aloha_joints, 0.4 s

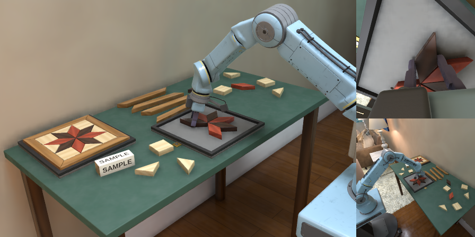R joints -7 50 -9 84 14 46 -74, 688 53 29, 17 17 -97, 70 -71 0, 40. Torso joints 463. Base. Camera -182 957 659, 65 -62 -44, -70 -71 -4
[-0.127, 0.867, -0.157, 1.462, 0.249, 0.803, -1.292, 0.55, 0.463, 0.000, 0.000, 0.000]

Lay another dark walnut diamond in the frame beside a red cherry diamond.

[-0.128, 0.868, -0.157, 1.460, 0.249, 0.803, -1.291, 0.76, 0.463, 0.000, 0.000, 0.000]
